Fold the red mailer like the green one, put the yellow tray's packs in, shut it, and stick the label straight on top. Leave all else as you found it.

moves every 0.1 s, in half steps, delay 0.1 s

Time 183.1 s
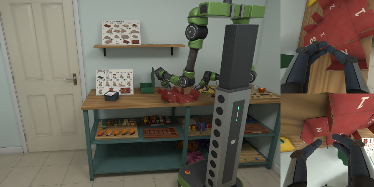C517 R647639728455572553417487446025t500478645i512520646m488521647e729585643 L575632718547561564520563425000t500505642i512493644m488494645e594590624

R491502486513504502500
hold
Lt500501501
R501498497 L501498497500500500500
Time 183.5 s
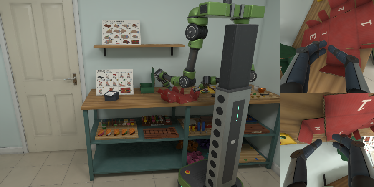C517 R644641725457564563415493448025t500478645i512520646m488521647e732585649 L576632719544558568538557427003t500510645i512490646m488490646e594590623

hold
R502498499
hold
hold
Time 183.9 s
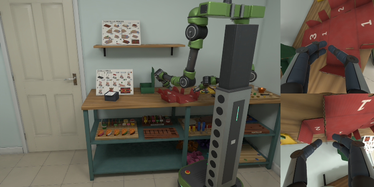C517 R645641725457564563415493448025t500478645i512520646m488521647e732585649 L576632719544558568538556427004t500511646i512490646m488490646e594590623

R502498499
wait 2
R503520497 L507500502488476477500
R503540497 L514498504475454454500
R503552497 L522498507461436431500
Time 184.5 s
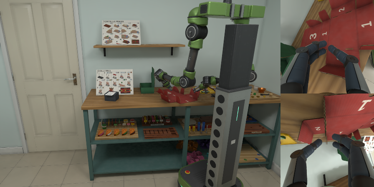C517 R645642725457564563415493448025t500478645i512520646m488521647e732585648 L577632719543558569545553428004t500511646i512490646m488490646e594590623

R501550497 L523496507453432419500
R501534497 L526496508444438414500
L528496507437446412500
L528496507432456409500
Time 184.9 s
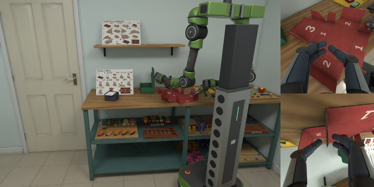C517 R645649725457564564415493448025t500478645i512520646m488521647e730586649 L580631721543558569581509443004t500511646i512490646m488490646e594590623

R501502497 L530496507430464410500
L530498507429474412500
L532496508430482416500
L532496508432490420500
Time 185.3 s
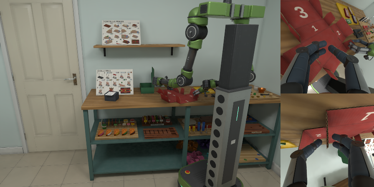C517 R645649725457564563415493448025t500478645i512520646m488521647e730586649 L585631722558558557581451467004t500511646i512490646m488490646e590589628

L534496507434490426500
L534498505433482430500
L535498503437474440500
L526498502451476458500
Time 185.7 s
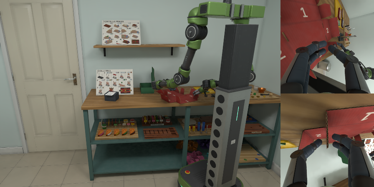C517 R645650725457564563415493448025t500478645i512520646m488521647e730586649 L590631723576548543555416497004t500511646i512490646m488490646e585587635

L516498498472484476500
hold
hold
hold
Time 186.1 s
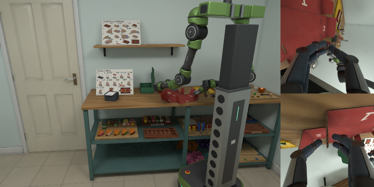C517 R645649724457564563415493448025t500478645i512520646m488521647e730586649 L593631723579544542541410515004t500511646i512490646m488490646e587588632

hold
L501498497500500500500
Rt500504500i500497500m500496500
Rt500505500i500496500m500495500
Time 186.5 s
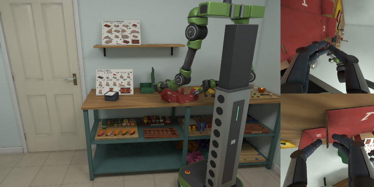C517 R645650725457564563415493448025t500478645i512520646m488521647e730586649 L593631723579544542541410515004t500511646i512490646m488490646e587588632

Rm500495500
Rt500505500i500496500m500495500
Rt500505500i500496500m500495500
Rt500505500i500496500m500495500
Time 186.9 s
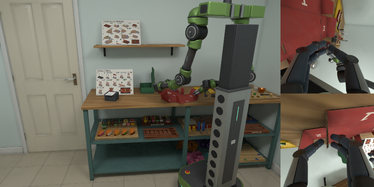C517 R645649724457564563415493448014t500484645i512516646m488515647e730586649 L593631723579544542541410516004t500511646i512490646m488490646e587588632

Rt500505500i500496500m500495500
Rt500505500i500496500m500495500
Rt500505500i500496500m500495500
Rt500505500i500496500m500495500
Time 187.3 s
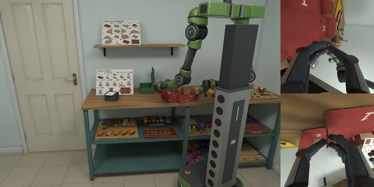C517 R645649724457564563415493448003t500490645i512511646m488509647e730586649 L593631723579544542541410515004t500511646i512490646m488490646e587588632

R499498498497500499500t500502500i500496500m500495500
R494496502487500494500i500501500m500499499
R490492508477500489500t500511495i500493497m500491496
R487490511467500484500t500522487i500485492m500484491
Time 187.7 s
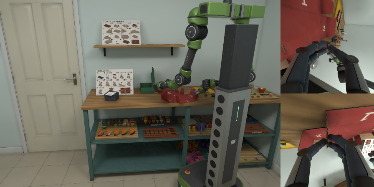C517 R645649725458567561415493449001t500491646i512510647m488508647e730586649 L593631723579544542541410515004t500511646i512490646m488490646e587588632

R488490515462500482500t500528482i500478489m500477488
R488490515461500480500
R491492516461500480500t500525484m500478488
R491492518461500480500
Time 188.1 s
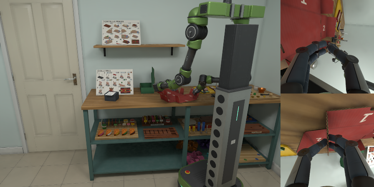C517 R643648727465581547414492450000t500494644i512508646m488507646e723588649 L593631723579544542541410515004t500511646i512490646m488490646e587588632

R490494520459500480500
R488494521459500480500
R489498523459500480500
R489500523459500480500
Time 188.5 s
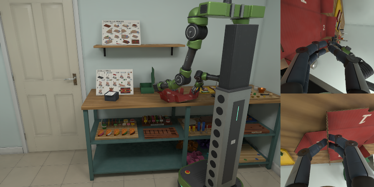C517 R641648729474592529413490452000t500494644i512508646m488506646e712590653 L593631723579544542541410515004t500511646i512490646m488490646e587588632

R487500524459500480500
R489502523459500478500
R489506523459500480500
R489510523469500485500
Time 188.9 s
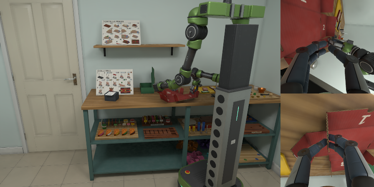C517 R640648733484598509412490454000t500494644i512508646m488506645e700591662 L593631723579544542541410515004t500511646i512490646m488490646e587588632

R490514525
R490518525i500478488m500479490
R490524525
R488530525502500499500
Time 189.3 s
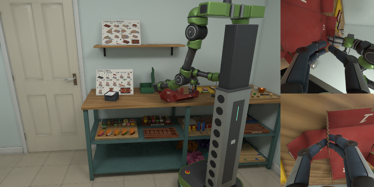C517 R638649736488599499411489455000t500494644i512508646m488507646e692590669 L593631723579544542541410515004t500511646i512490646m488490646e587588632

R488538525504500501500
R490544525507500502500
R493548522508500504500i500479490m500477488
R495552515510500503500
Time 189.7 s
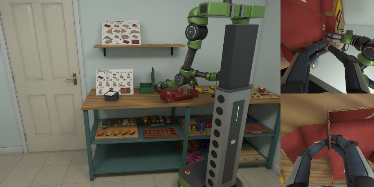C517 R635652741488599500411489455000t500496643i512509645m488508647e689590673 L593631723579544542541410515004t500511646i512490646m488490646e587588632

R498550507510500503500
R503540501
R505530496
R506520494504500501500t500522487m500474486
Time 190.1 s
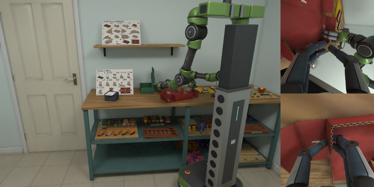C517 R634657743486599503412489454000t500497642i512510645m488509648e688589674 L593631723579544542541410515004t500511646i512490646m488490646e587588632

L502498499
hold
hold
L500532494500502500500
R506512492t500516491i500483493m500480490 L500562487
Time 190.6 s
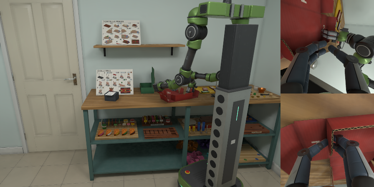C517 R634658744486599503412489455000t500497642i512510645m488509648e688589674 L593631723580544542541410515004t500511646i512490646m488490646e587588632

R504506494500500500500t500506497i500494498m500493497 L499576485500504500500
R502498499t500499500i500501500m500501500 L500566489
R500496500t500498500i500502500m500502500 L501542496
R500490500t500497500i500502500m500503500
